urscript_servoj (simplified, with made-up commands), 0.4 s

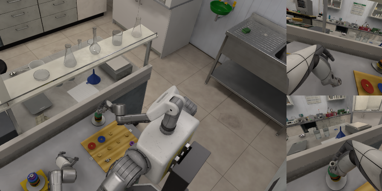R joints 18 27 -47 103 -13 -68 122, 641 -134 120, 45 48 -76, 70 -72 -4, 9, tips 15 32 134, 17 66 135, 7 48 72, -11 45 64. L joints 5 58 -33 108 -148 24 -98, 520 232 99, 22 -68 -70, -95 -31 0, 45, tips 12 -9 134, 16 -93 136, 7 -47 81, -11 -43 72. Torso joints 895. Camera -155 612 1523, 35 -58 -74, -77 -63 13
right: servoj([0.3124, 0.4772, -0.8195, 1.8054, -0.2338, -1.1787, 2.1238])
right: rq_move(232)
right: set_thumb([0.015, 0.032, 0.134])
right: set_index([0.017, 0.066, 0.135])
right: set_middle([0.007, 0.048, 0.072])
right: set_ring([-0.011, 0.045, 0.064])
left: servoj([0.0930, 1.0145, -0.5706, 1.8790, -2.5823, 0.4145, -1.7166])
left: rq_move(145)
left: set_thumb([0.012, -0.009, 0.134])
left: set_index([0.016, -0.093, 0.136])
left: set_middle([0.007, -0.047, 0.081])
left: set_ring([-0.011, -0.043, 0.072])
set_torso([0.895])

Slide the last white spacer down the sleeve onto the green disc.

right: servoj([0.2944, 0.4624, -0.8224, 1.7519, -0.2648, -1.1261, 2.1405])
right: rq_move(255)
right: set_thumb([0.016, 0.037, 0.133])
right: set_index([0.017, 0.062, 0.134])
right: set_middle([0.007, 0.048, 0.071])
right: set_ring([-0.011, 0.044, 0.065])
left: rq_move(146)
